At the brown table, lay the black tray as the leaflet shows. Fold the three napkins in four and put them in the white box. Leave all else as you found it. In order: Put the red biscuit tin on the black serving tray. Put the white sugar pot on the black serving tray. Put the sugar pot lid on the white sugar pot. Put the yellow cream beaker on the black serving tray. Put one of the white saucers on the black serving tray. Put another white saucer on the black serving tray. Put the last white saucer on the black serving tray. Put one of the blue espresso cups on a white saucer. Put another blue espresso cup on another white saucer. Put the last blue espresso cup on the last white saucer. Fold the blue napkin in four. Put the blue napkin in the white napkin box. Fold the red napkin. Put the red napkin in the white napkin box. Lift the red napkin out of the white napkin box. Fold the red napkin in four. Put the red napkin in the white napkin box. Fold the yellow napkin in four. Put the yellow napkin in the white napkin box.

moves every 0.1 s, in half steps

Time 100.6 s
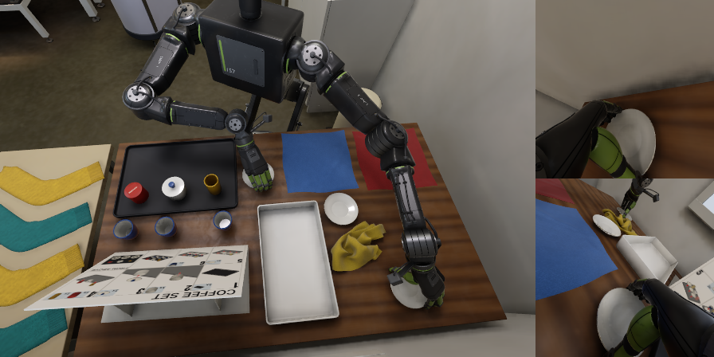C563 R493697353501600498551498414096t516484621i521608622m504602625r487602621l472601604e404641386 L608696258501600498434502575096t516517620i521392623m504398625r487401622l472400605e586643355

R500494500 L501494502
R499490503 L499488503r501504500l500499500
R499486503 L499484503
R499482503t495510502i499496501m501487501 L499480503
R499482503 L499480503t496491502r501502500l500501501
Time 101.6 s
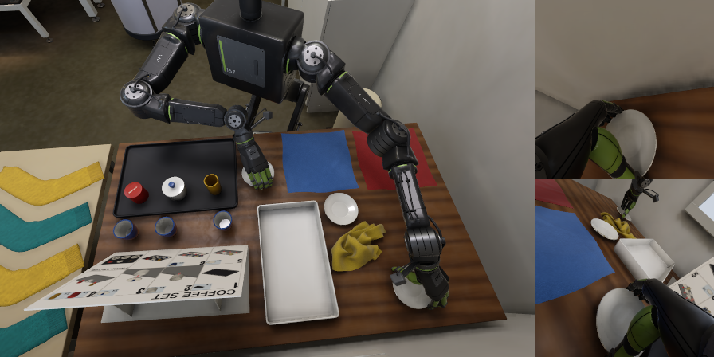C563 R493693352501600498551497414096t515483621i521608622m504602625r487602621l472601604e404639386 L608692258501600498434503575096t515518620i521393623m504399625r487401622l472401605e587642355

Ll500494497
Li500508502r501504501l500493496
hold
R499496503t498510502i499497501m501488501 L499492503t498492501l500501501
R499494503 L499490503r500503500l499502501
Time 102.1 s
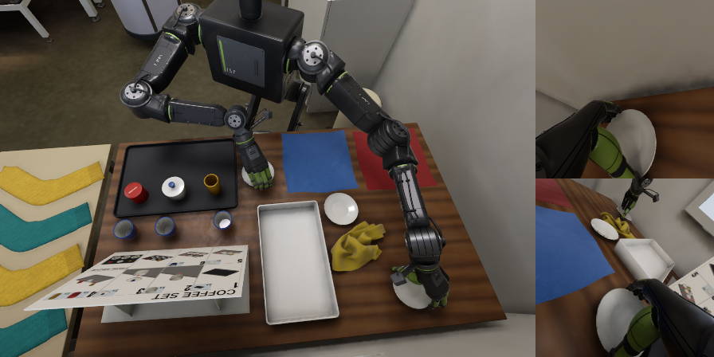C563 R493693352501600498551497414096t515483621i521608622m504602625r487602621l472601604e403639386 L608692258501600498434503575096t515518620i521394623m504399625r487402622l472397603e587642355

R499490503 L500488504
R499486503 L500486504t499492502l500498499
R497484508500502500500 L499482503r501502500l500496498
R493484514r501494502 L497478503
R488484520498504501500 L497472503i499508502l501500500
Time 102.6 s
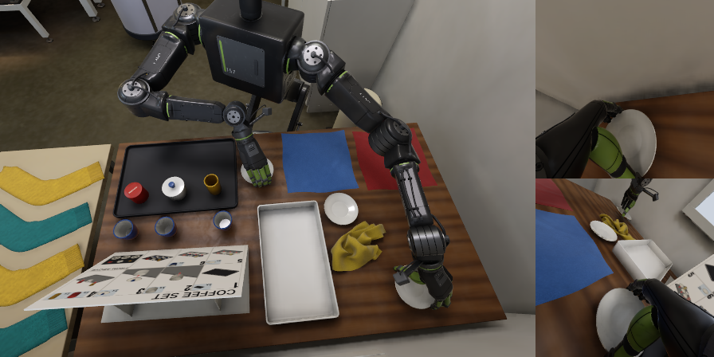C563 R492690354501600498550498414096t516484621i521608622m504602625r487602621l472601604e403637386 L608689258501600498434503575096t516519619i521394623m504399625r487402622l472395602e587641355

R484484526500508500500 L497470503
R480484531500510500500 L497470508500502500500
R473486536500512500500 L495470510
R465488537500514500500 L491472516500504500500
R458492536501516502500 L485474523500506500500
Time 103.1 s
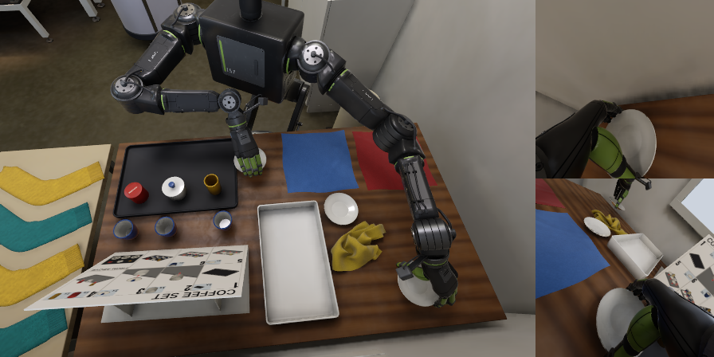C563 R485687363501600497539497408096t516484621i521608622m504602625r487602622l472601604e398636388 L606681260502600498436503577096t516519619i521394623m504399625r488402622l473396602e590639357

R453494534501518502500 L482478531500506500500
R445496530500518500500 L478482537500508500500
R438498522500520500500e457508528 L475486544500512500500
R435498515500520500500 L470488550501514502500
R431498510501520502500 L466490556501514502500
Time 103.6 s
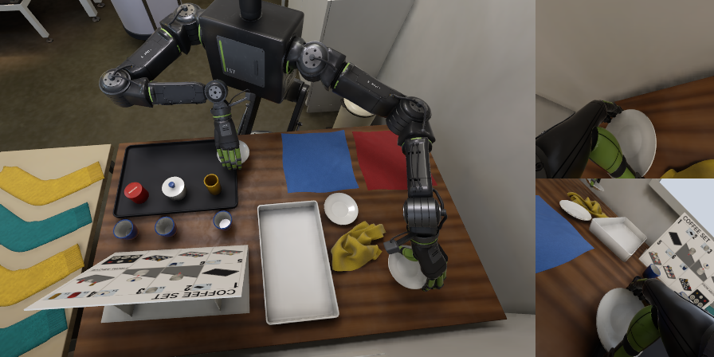C563 R469686369501600497522497402096t516484621i521608622m504602625r487602622l472601604e387637395 L599677272501600497445503583096t516519619i521394623m504400625r488402622l473396602e599633368

R426498503501522502500 L463492560500514500500
R425498500500522500500 L462494562501516502500
R424498498500520500500 L462494562501516502500
R425498500500520500500 L460494561503516501500
R425498500500520500500 L458494557503516501500
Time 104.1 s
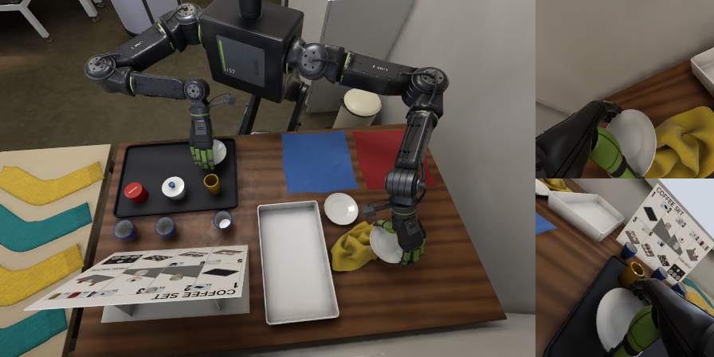C563 R448686368500600497501497400096t516484621i521608622m504602625r487602622l472601604e373635408 L589677288501600498458503591096t516519619i521394623m504400625r488402622l473396602e607620381

R424498498500520500500 L456494552501516502500
R424498498501520502500 L453494549500516500500
R424498498501520502500 L449496546500518500500e508486525
R423498496500520500500 L447494540501518502500e505492517
R423500496500518500500 L443494535501518502500
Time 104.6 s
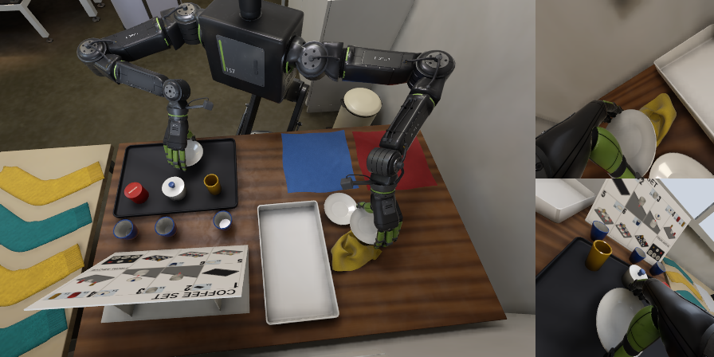C563 R427687367499600498483498402096t516484621i521608622m504602625r487602622l472601604e363633425 L575676300500600497473503596096t516519619i521394623m504400625r488402622l473396602e609614388

R424500498498518501500 L439496535500518500500
R426498497498518501500 L437494531500518500500
R425500495500518500500t496510502r502495501 L436494529500518500500t497491502i501508502m501509501r500501501l499501500
R425500495500518500500 L436496528500518500500
R424500498500518500500 L434496528501518502500r500503501l499499499
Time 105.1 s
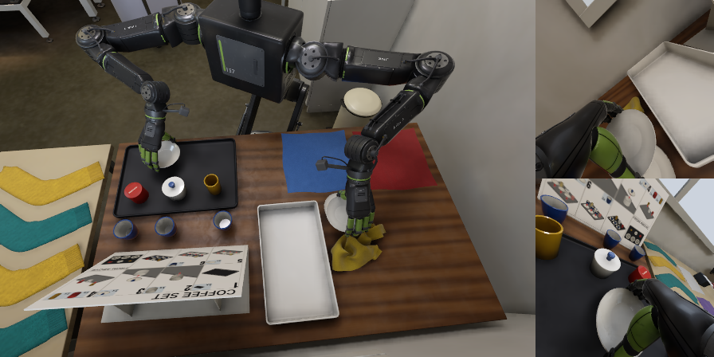C563 R406687366499600498466497406096t516484621i521608622m504602625r488603622l472601604e357632439 L557675308500600497490503599096t515518619i522394623m505399625r487402622l472397602e609614388

R428500498500516500500 L432494529501518502500l500496498
R437502497500516500500 L434494528502518499500
R445504498498514501500 L436494528500520500500
R452508498498512501500 L436496528500520500500i499508502m500509501r500502500l500502501
R463508498500508500500 L435494526500518500500
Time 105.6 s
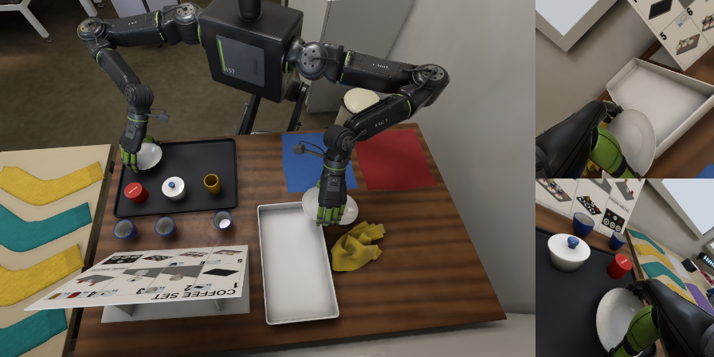C563 R390689365499600498454497411096t516484621i521608622m504602625r488603622l472601604e356632448 L539675316500600497508503600096t515518619i522394623m505399625r487402622l472395601e607619382

R471508498500506500500 L432494525500518500500
R480510499500506500500 L434494524501518502500t498491502l500499499
R489510500 L433494522501516502500
R496508501 L439494520500516500500
R499506503 L443494518500514500500
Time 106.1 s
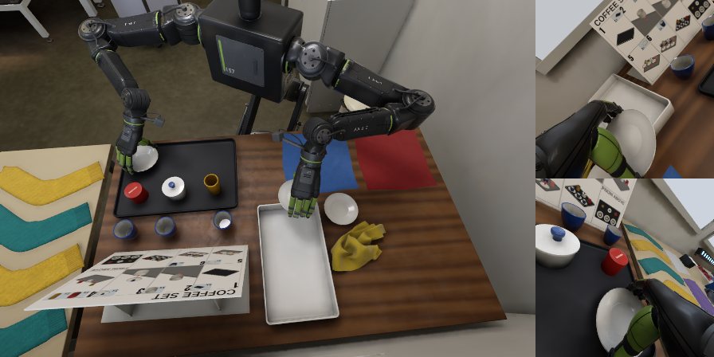C563 R387692364499600498451498413096t516484621i521608622m504602625r488603622l472601604e356632450 L521674321499600497524503597096t515518619i521394623m505399626r487402622l472394601e602631371

R499504503 L450494515500512500500
L458496514500512500500
L467496513500510500500
L474496510500506500500
L483496507500504500500
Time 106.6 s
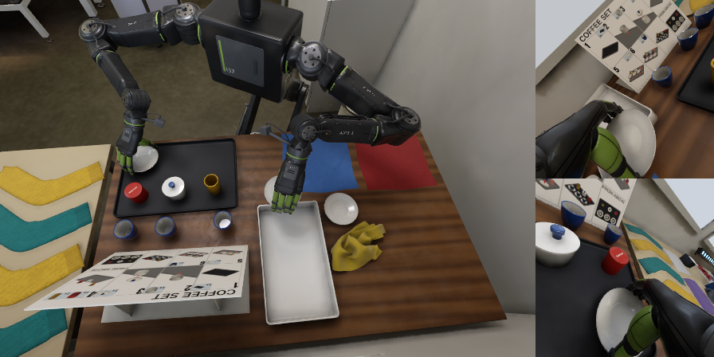C563 R386693365499600498451498413096t516484621i521608622m504602625r488603622l472601604e356633450 L511673324499600498532503595096t515518619i521394623m505399626r487402622l472394601e595639363

L489496504
hold
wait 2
L501498502
hold
R503498501 L503500501
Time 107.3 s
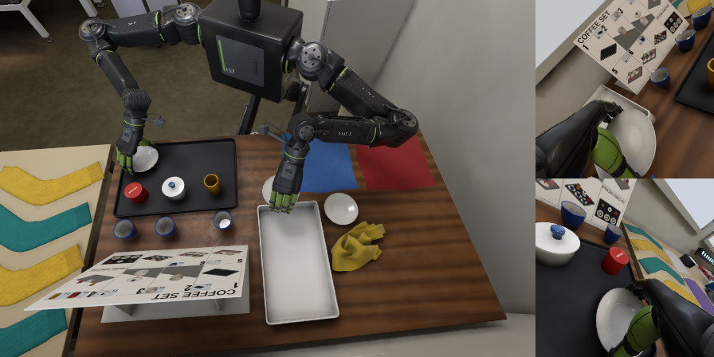C563 R387692365499600498451498413096t516484621i521608622m504602625r488603622l472601604e356633450 L510673325499600498532503595096t515518619i521394623m505399626r487402622l472394601e594640362

hold
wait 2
R500500500
hold
R501502502 Lt499491503m499509501
R501506502
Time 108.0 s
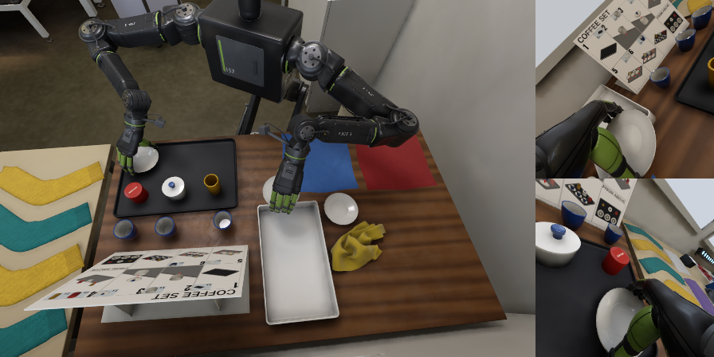C563 R387693364499600498451498413096t516484621i521608622m504602625r488603622l472601604e356633449 L511673324499600498532503595096t515518619i521394623m505399626r487402622l472394601e594640362

R501508502t497510502i500496501m500488501r500495501
R501508502
R501508502
R501506502
R500502500
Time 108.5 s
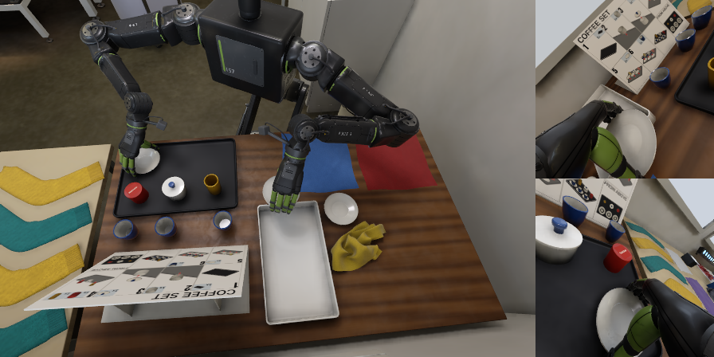C563 R387696364499600498451498413096t516484621i522608622m504602625r487602622l472601604e356634449 L511673324499600498532503595096t516518620i521394623m504400626r487402622l472394601e594640362

R500500500
hold
hold
R499500503t498505501i500498501m500494501r501498501 Lt497491502i500509503r501502500
Rt500499500i500499500m500499500r500500501
Rt500498499i500502499m500502500r500502500l500502499
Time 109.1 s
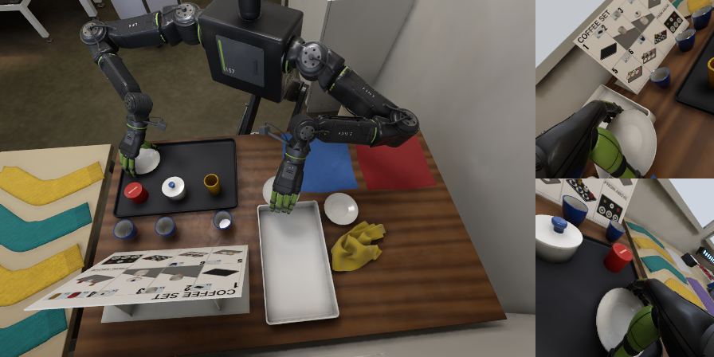C563 R387696364499600498451498413096t516482620i522608621m504603625r487604622l472601604e356634449 L511673324499600498532503595096t516518620i521394623m504399626r487402622l472394601e594640362

Rt500496497i500504497m500504500r500504499l500503498
Rt498495496i500511493m500514494r500511494l500510493
Rt498494496m500516492l501510493
Rt499497498i499505498m500511493r500510494
Ri499499502m500503498
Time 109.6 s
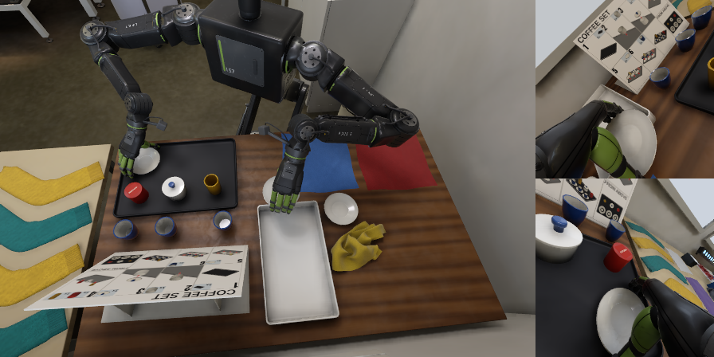C563 R387696365499600498451498413096t515476616i521619615m504620617r487617615l473611597e356634449 L511673324499600498532503595096t516518620i521393623m504399626r487402622l472394601e594640362

Rl499505496
Ri500499501
hold
hold
R500494500 Lt496491502m501508501
R500490500
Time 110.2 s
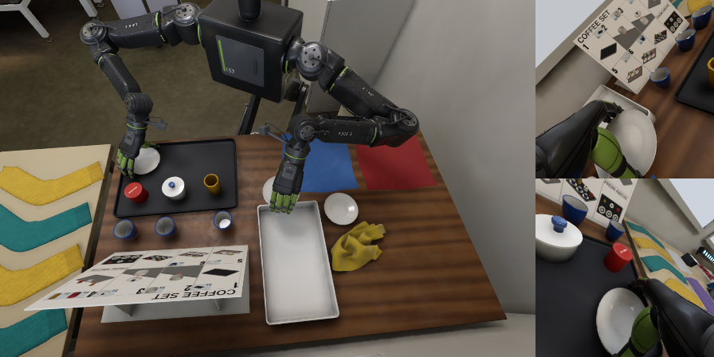C563 R387696365499600498451498413096t515476616i521617617m504619618r487618614l472616594e356634449 L511673324499600498532503595096t516518620i521393623m504399626r487402622l472394601e594640362

R501486502
R501482502
R501474502
R501468502
R501462502 L496498501500502500500
